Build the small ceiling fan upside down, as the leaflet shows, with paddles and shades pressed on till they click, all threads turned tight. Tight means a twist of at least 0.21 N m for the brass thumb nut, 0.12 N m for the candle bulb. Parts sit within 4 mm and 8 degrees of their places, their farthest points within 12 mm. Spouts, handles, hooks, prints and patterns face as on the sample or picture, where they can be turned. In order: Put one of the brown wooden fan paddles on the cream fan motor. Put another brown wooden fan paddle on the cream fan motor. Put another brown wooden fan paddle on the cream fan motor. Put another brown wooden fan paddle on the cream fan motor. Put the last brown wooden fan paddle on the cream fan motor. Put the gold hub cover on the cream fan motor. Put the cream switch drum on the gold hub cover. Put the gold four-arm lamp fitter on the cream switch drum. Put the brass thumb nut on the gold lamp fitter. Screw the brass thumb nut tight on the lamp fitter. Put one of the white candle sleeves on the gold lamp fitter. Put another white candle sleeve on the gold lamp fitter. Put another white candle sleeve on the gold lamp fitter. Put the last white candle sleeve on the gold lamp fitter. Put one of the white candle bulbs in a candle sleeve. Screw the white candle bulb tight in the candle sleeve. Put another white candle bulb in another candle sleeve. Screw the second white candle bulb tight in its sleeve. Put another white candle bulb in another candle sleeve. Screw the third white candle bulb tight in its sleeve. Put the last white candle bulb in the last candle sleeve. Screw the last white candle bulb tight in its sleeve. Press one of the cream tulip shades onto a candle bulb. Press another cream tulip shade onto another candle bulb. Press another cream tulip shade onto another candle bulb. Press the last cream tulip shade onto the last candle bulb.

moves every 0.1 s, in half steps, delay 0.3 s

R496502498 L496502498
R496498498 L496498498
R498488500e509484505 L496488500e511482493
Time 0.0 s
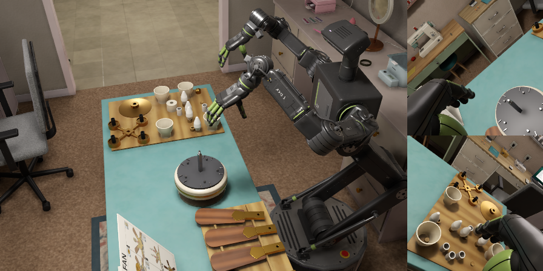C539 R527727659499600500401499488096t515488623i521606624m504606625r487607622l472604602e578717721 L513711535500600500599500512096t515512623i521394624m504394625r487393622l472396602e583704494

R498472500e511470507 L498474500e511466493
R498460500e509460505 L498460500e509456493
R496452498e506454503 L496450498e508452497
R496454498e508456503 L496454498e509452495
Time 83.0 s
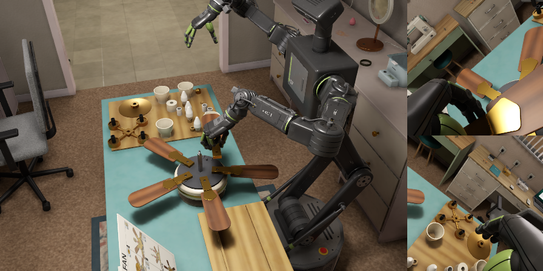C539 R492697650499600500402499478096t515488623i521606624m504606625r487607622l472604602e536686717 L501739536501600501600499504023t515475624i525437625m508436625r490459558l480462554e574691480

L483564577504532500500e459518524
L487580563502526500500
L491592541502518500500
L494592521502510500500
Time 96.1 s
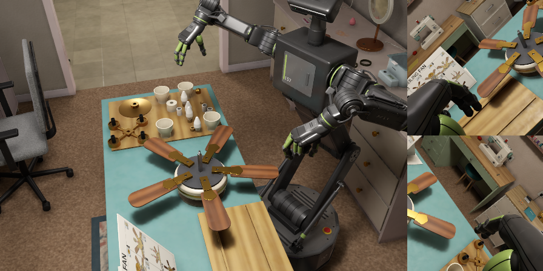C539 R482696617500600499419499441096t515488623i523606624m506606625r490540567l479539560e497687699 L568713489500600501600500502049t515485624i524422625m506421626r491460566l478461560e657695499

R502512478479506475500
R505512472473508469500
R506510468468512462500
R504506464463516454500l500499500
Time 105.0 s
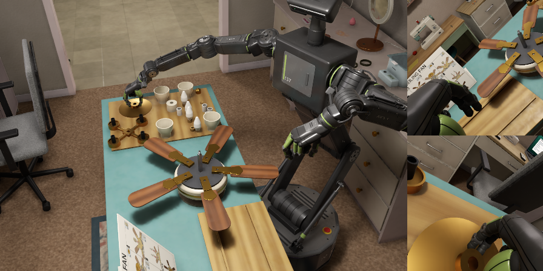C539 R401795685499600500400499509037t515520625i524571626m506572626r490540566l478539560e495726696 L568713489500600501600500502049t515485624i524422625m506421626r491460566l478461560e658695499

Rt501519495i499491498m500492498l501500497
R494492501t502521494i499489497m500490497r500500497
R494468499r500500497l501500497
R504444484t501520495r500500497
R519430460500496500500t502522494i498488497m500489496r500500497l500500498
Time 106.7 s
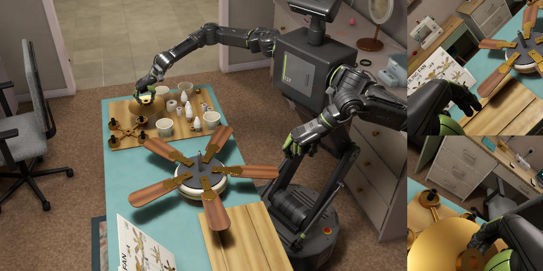C539 R427764642498600500400498495033t516523624i524570625m506571625r490542556l478541551e497715703 L568713489500600501600500502049t515485624i524422625m506421626r491460566l478461560e658695499

R550476411498492498500
R550474411500492500500
R550474411500492500500e475496439
R551474409500490498500e475490435
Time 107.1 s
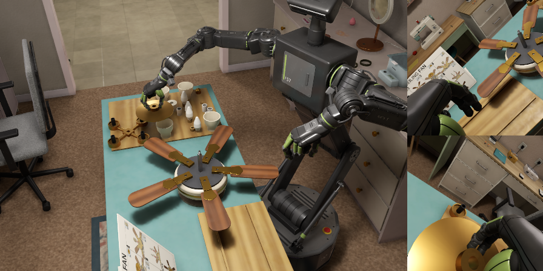C539 R439758622499600499401499488033t516522624i524570625m506571625r490543556l478542551e493717694 L568713489500600501600500502049t515485624i524422625m506421626r491460566l478461560e657695499

R551476409500490498500
R551476409500492500500
R550476411500492500500
R550476411500492498500
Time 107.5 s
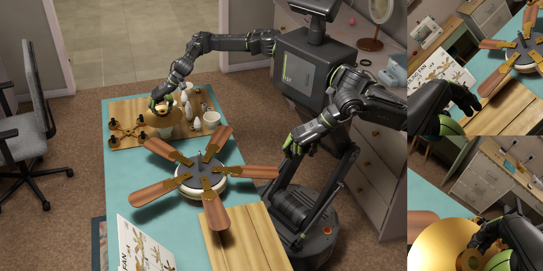C539 R449752605499600500402499483033t516522624i524570625m506571625r490543556l478542551e489716684 L568713489500600501600500502049t515485624i524422625m506421626r491460566l478461560e658695499

R551476409500492498500e492486409
R551476409498490500500e498484411
R550478411498490500500e505484406
R550478411500492500500e509478404
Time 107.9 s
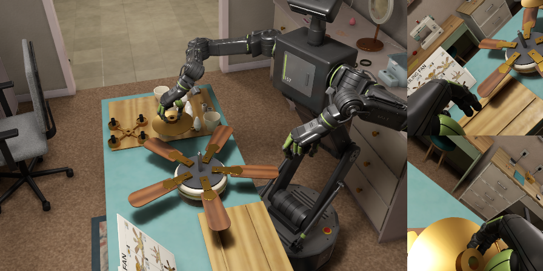C539 R461747585499600500403499477033t516522624i524570625m506571625r490543556l478542551e485716667 L568713489500600501600500503049t515485624i524422625m506421626r491460566l478461560e658695499

R552482409500492500500
R552484409500492500500
R552488409498492500500
R550502413498490500500
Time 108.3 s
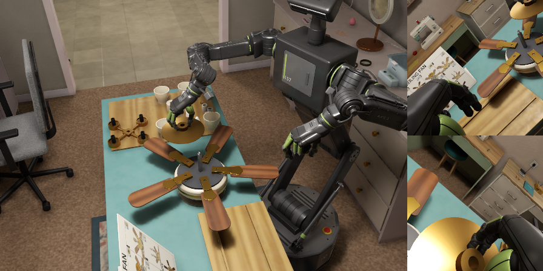C539 R473741565499600499405499470033t516522624i524570625m506571625r490543556l478542551e485713648 L568713489500600501600500502049t515485624i524422625m506421626r491460566l478461560e658695499

R536516434
R516528466500496500500
R501530492
R496518502
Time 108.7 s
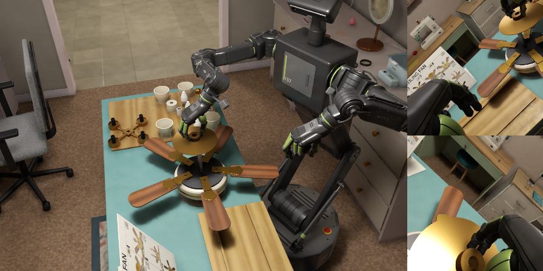C539 R485739545500600499407499464033t516522624i524570625m506571625r490543556l478542551e491711629 L568713489500600501600500503049t515485624i524422625m506421626r491460566l478461560e657695499

R496506502
hold
hold
hold
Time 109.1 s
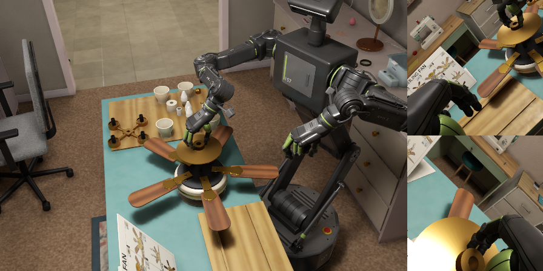C539 R487743541499600499407499462033t516522624i524570625m506571625r490543556l478542551e493713625 L567713489500600501600500502049t515485624i524422625m506421626r491460566l478461560e657695499

hold
R498500500
hold
hold
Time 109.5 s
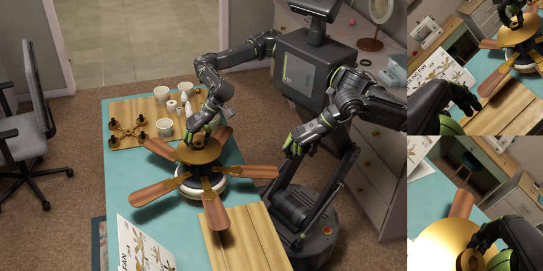C539 R487743541499600499407499462033t516522624i524570625m506571625r490543556l478542551e493713625 L568713489500600501600500503049t515485624i524422625m506421626r491460566l478461560e657695499

hold
R498520502502500502500e505500491
R500538502e505506491
R500546500502500502500e505510494
R498550500e507518491
R496562500e506528497
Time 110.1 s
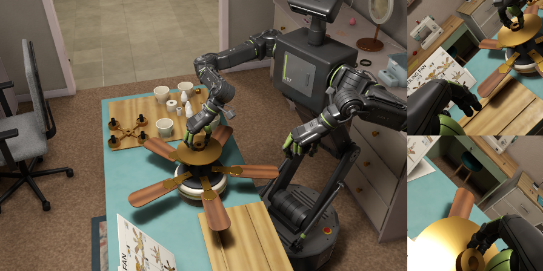C539 R487747541498600500407498462033t516522624i524570625m506571625r490543556l478542551e493714625 L568713489500600501600500502049t515485624i524422625m506421626r491460566l478461560e657695499

R498576502
R498572502
R498558500
R498538500
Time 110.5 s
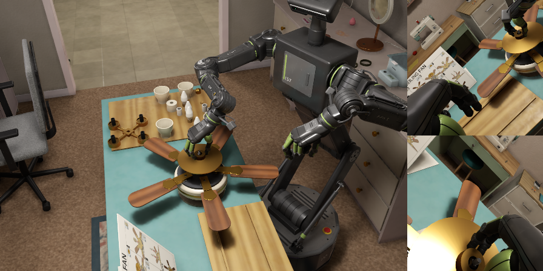C539 R487758541498600501407498462033t516522624i524570625m506571625r490543556l478542551e493718625 L568714489500600501600500502049t515485624i524422625m506421626r491460566l478461560e657695499

R496522500
R498512502
hold
hold
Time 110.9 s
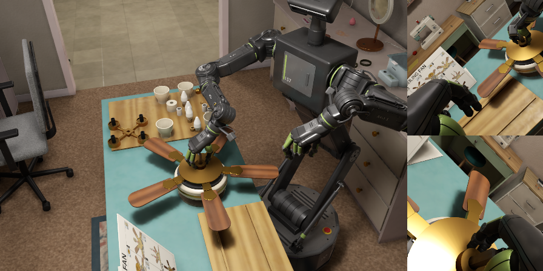C539 R487768541498600501407498462033t515522624i524570625m506571625r490543556l478542551e495725626 L568713489500600501600500502049t515485624i524422625m506421626r491460566l478461560e657695499

hold
Rt501515496i499492498m500492498
R496502500t499500500i500499500m500499500
Rt500498500i500502500m500502500
R498498502t500497500i500504500m500504500
R494482513500498500500t500490500i500511500m500511500r500499502l500499501
R489468529500494498500t500482500i500520500m500520500r500496504l501498505
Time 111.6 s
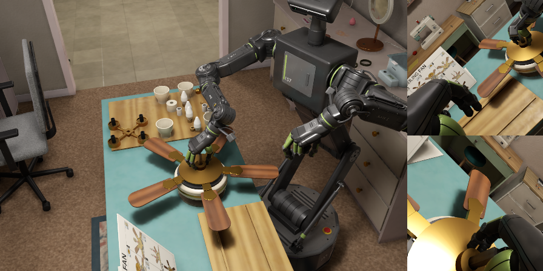C539 R487769541498600501407498462037t515520624i524571625m506573625r490543556l478542551e495725626 L568713489500600501600500502049t515485624i524422625m506421626r491460566l478461560e657695499

R479470558500488498500t500485500i500515500m500514500r500499505l500499504e472478555
R472478585500482500500t500492500i500507500m500506500r500499503l501498504e464480590
R468492601500480500500r500501504l500499504
R468502603500480498500l501499504
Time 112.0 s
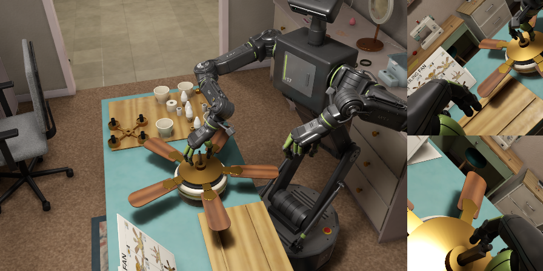C539 R486764545498600501409498459066t515507624i524587626m506588625r490540559l478540554e493724629 L568713489500600501600500502049t515485624i524422625m506421626r491460566l478461560e657695499

R468510603500480498500r500501503l500500503
R468514601500478498500r500500502
R468516601500478498500
R468518601500480498500r500499501e515480616
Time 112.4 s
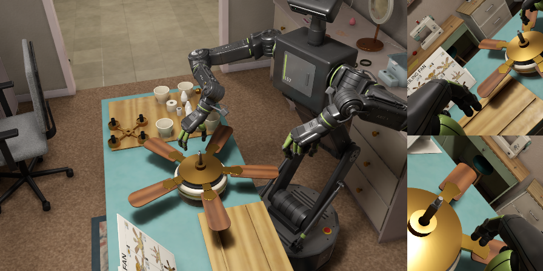C539 R480762567498600500416498446073t515503624i524590626m506590625r490541563l479539558e486722653 L568713489500600501600500502049t515485624i524422625m506421626r491460566l478461560e657695499

R468520601500480500500m501500500r500499501
R468522601500480500500
R468522601500480498500
R468522601500480498500
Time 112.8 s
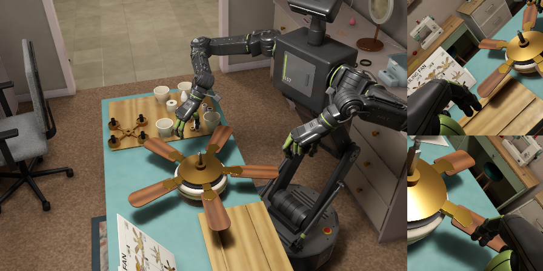C539 R474765589498600500425498434073t515503624i524590626m506590625r490541565l478539559e488720680 L568714489500600501600500503049t515485624i524422625m506421626r491460566l478461560e657695499

R468524601500478498500
R468524601500478498500
R466524603500480500500
R466522603500480500500
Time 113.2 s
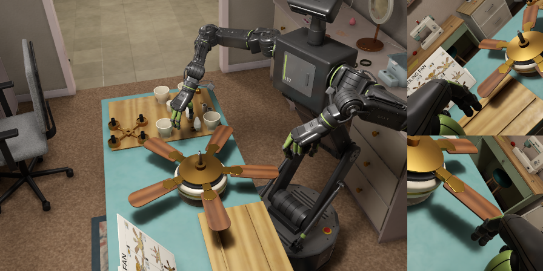C539 R468769614498600499438498421072t515503624i524590626m507590625r490540566l478539559e500714707 L568713489500600501600500502049t515485624i524422626m506421626r491460566l478461560e657695499

R468522601500478498500
R468524603502478498500
R468524601502478500500
R468524601500478500500
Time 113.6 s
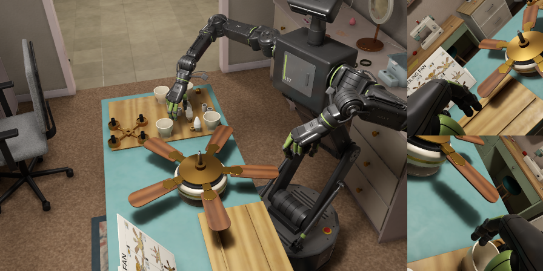C539 R462773633499600499449498414072t515503624i524590626m507590625r490540566l478539559e508710717 L568713489500600501600500502049t515485624i524422625m506421626r491460566l478461560e657695499

R468524601500478498500
R468524601500478498500
R469524599500478500500
R472522591500480500500
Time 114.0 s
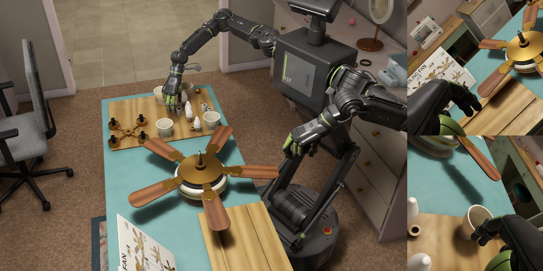C539 R456777655499600499463499407072t515503624i524590626m507590625r490540566l478539559e515706723 L568713489500600501600500502049t515485624i524422625m506421626r491460566l478461560e657695499

R478518568500486500500
R485514547502490500500
R489508523
hold
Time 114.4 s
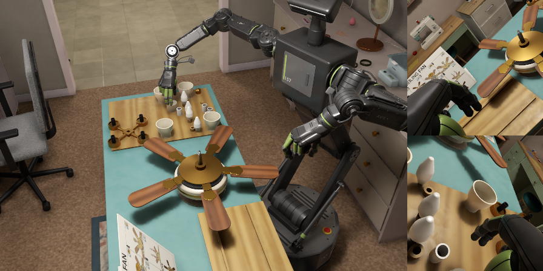C539 R450781677499600499478499402072t515503624i524590626m507590625r490540566l478539559e515706724 L568713489500600501600500502049t515485624i524422625m506421626r491460566l478461560e657695499

hold
hold
hold
R496506502
hold
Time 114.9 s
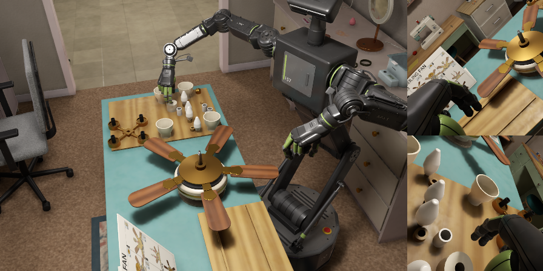C539 R449782680499600500480500402072t515503624i524590626m507590625r490540566l478539559e515707723 L568713489500600501600500503049t515485624i524422625m506421626r491460566l478461560e657695499

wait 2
R496522502498500498500
R496538502
R494546501
R496546502
R496540502
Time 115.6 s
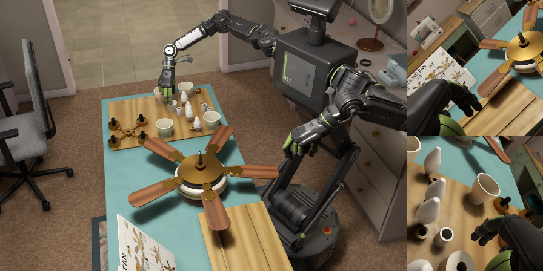C539 R449786680500600499480499402072t515503624i524590626m507590625r490540566l478539559e513708722 L568713489500600501600500502049t515485624i524422625m506421626r491460566l478461560e657695499

R496528502
R496516502
hold
hold
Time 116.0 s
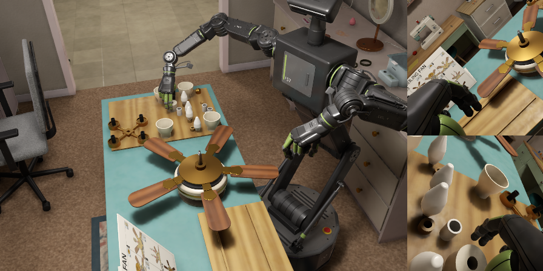C539 R449793680500600499480499402072t515503624i524590626m507590625r490540566l478539559e511710720 L568713489500600501600500502049t515485624i524422625m506421626r491460566l478461560e657695499

hold
Rt500505500i500496500m500495500
hold
Rt500505500i500496500m500495500
Rt500505500i500496500m500495500
Ri500496500m500495500
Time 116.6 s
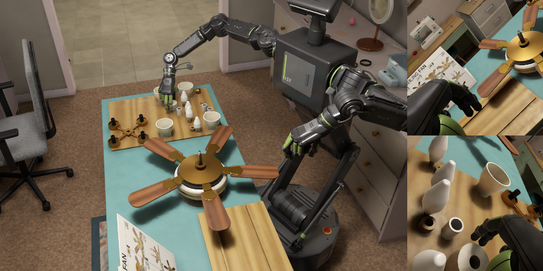C539 R449793680500600499480499402068t515505624i524588626m507588625r490540566l478539559e511711720 L568713489500600501600500503049t515485624i524422625m506421626r491460566l478461560e657695499

Rt500504500i500496500m500495500
Rt500504500i500495500m500495500
Rt500504500i500495500m500495500
Rt500504500i500495500m500495500
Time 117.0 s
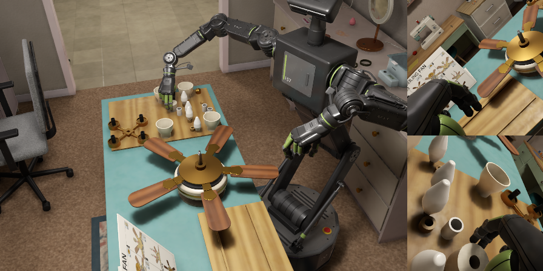C539 R449793680500600499480499402058t515510624i524584626m507582625r490540566l478539559e511711720 L568713489500600501600500502049t515485624i524422625m506421626r491460566l478461560e657695499

Rt500499500i500495500m500499500
Ri500494500
R498506502t500507499i499497499m500496499
Rt501520497i499494498m499491497r500500498l501500498
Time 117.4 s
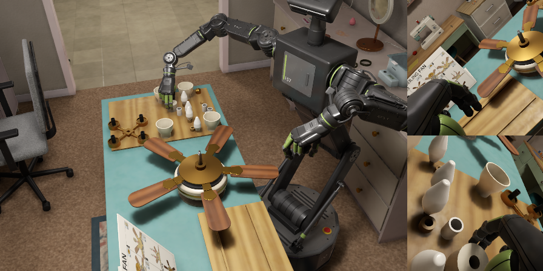C539 R449793680500600499480499402049t515513625i524577626m507577626r490540566l478539559e511711720 L568713489500600501600500502049t515485624i524422625m506421626r491460566l478461560e657695499

Rt502530494i499489497m499487496r500500497
R496490500t502530494i499487498m499486496l501500497
R496466498t502530494i498485498m500485496r500500497
R500444482t502529493r500500497l501500498
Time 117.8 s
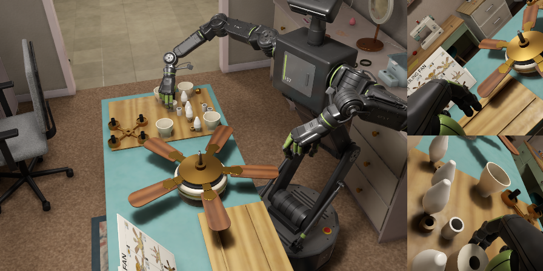C539 R449794680500600499480499402047t515514624i524576625m506576625r490540565l479539558e511711720 L568713489500600501600500502049t515485624i524422625m506421626r491460566l478461560e657695499

R509434457r500500497l500500498
R516434433i499485497r500500497l500500498
R519442420
R520452412r500501497l500501498
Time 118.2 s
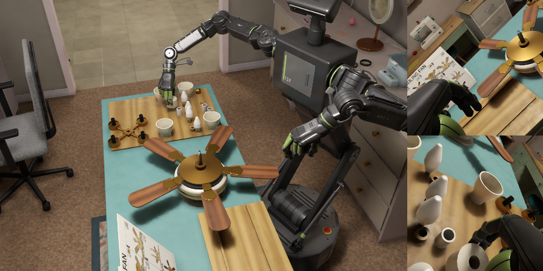C539 R450782675500600499480499402046t515515624i524576626m506575625r491540561l479539555e514707723 L568713489500600501600500502049t515485624i524422625m506421626r491460566l478461560e657695499

R522458408
R523462406
R523466402r499501499l500501499
R523468402
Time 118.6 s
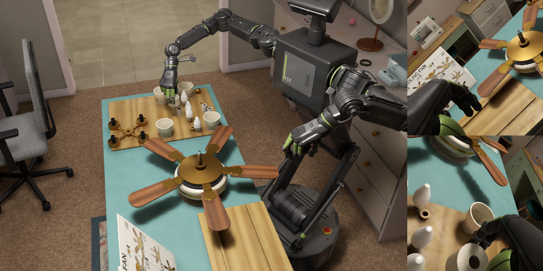C539 R455772659500600499480499402045t515515624i524576626m506575625r491541558l479540553e515706723 L568713489500600501600500503049t515485624i524422625m506421626r491460566l478461560e657695499

R523470402e471508475
R523472404r500501499l500501499e465504468
R525472402e462504462
R525474402
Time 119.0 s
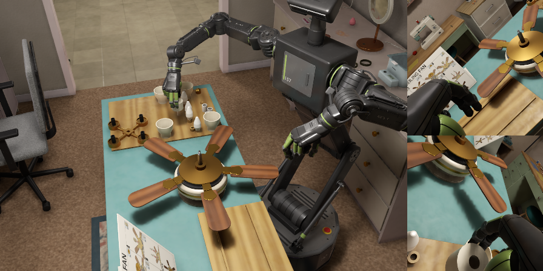C539 R461762635500600499480499402045t515515624i524576626m506575625r490542557l478541552e508709718 L568713489500600501600500502049t515485624i524422625m506421626r491460566l478461560e657695499

R525474402
R523472402
R523472400
R523474400
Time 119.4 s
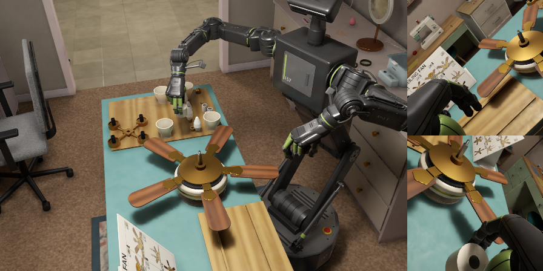C539 R467757617500600499480499402045t515515624i524576626m506575625r490542556l478542551e501710710 L568714489500600501600500502049t515485624i524422625m506421626r491460566l478461560e658695499

R523474402e461494415
R525474402e466488412
R525474402e470484406
R525478402
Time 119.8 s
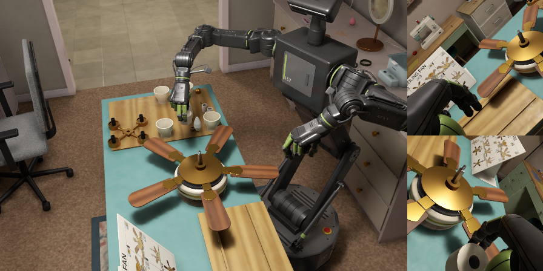C539 R473749592500600499480499402045t515515624i524576626m506575625r490542556l478542551e490712690 L568713489500600501600500502049t515485624i524422625m506421626r491460566l478461560e657695499

R523478402
R523478400
R523480400
R525484400
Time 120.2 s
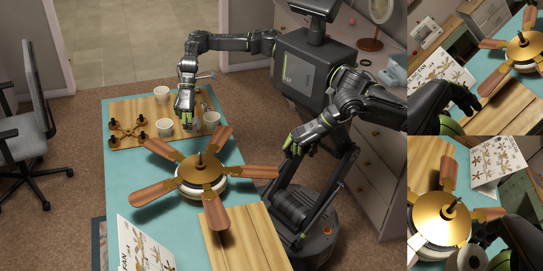C539 R479744573500600499480499402045t515515624i524576626m506575625r490542556l478542551e485710675 L568713489500600501600500503049t515485624i524422625m506421626r491460566l478461560e657695499

R525492404e509480400
R519502420 L496502502
R510514449
R503516474
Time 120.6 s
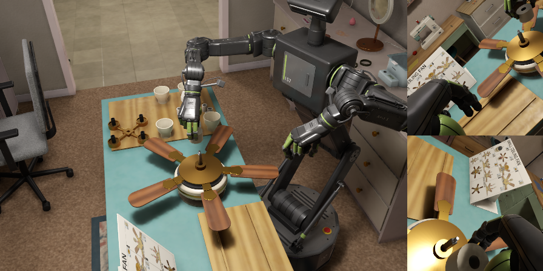C539 R485740551500600500480500402045t515515624i524576626m506575625r490542556l478542551e484708653 L568713489500600501600500502049t515485624i524422625m506421626r491460566l478461560e657695499

R499510492
hold
hold
hold
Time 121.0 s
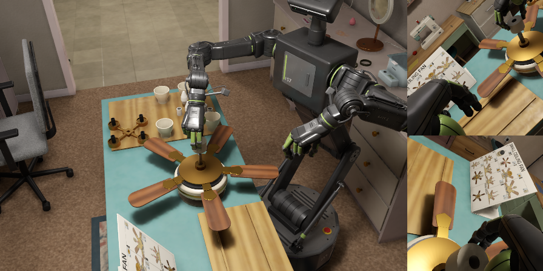C539 R487741541500600499480499402045t515515624i524576626m506575625r490542556l478542551e487707641 L568713489500600501600500502049t515485624i524422625m506421626r491460566l478461560e657695499

hold
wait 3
R496518502498500498500
R496534502
R494540501498500498500
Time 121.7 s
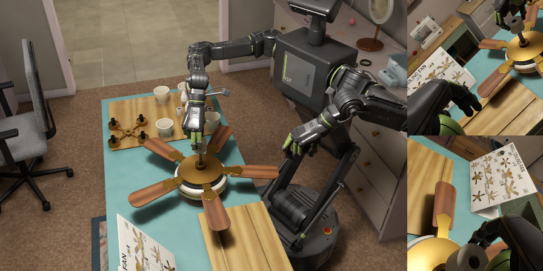C539 R487741541500600499480499402045t515515624i524576626m506575625r490542556l478542551e487707641 L568713489500600501600500503049t515485624i524422625m506421626r491460566l478461560e657695499

R494538499
R496546500
R498554500
R496548502
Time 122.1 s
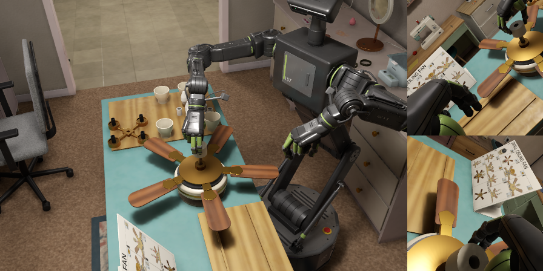C539 R487748541501600498480498402045t515515624i524576626m506575625r490542556l478542551e486710642 L568713489500600501600500503049t515485624i524422625m506421626r491460566l478461560e657695499

R496536502
R496526500e501498494
R498518500e501496494
R498508500
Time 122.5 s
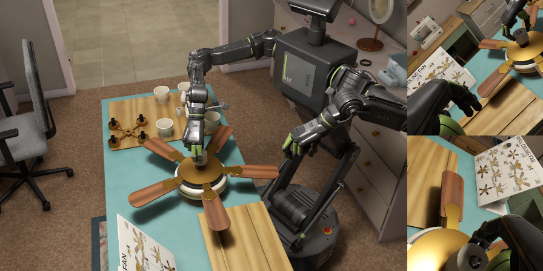C539 R487757541501600498480498402045t515515624i524576626m506575625r490542556l478542551e487716642 L568713489500600501600500502049t515485624i524422625m506421626r491460566l478461560e657695499

R496504502
hold
hold
Rt501522496i498488498m500489497r500501500
R498502500t500508499i499496499m500496499r500501500
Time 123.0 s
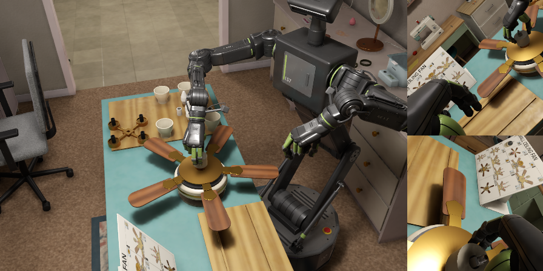C539 R487760541501600498480498402045t515515624i524576626m506576625r490542556l478542551e487716642 L568713489500600501600500502049t515485624i524422625m506421626r491460566l478461560e657695499

R498500500t500499500i500501500m500501500r500499500
R496496502t500497500i500503500m500503500r500499500
R494478503t500496500i500505500m500505500
R487462511500504500500t500489500i500513500m500513500r500499504l500498504
R464464534500516500500t500492500i500511500m500511500l500499503
R441476558500526500500t500496500i500505500m500506500r500499507l501498505
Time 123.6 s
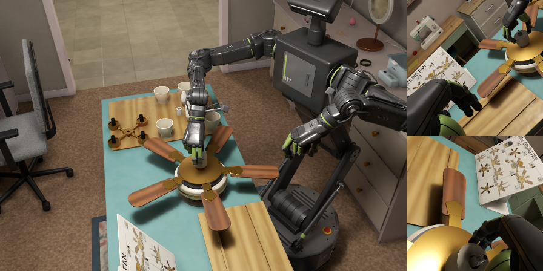C539 R487758541501600498480498402053t515512624i524580626m506579625r490542556l478542551e487715643 L568713489500600501600500502049t515485624i524422625m506421626r491460566l478461560e657695499

R427494572500532500500l500500503
R423508574500532500500m500499500r500500504l500500503e493490560
R423520574502534500500l500500502
R425524572502534500500r500500502
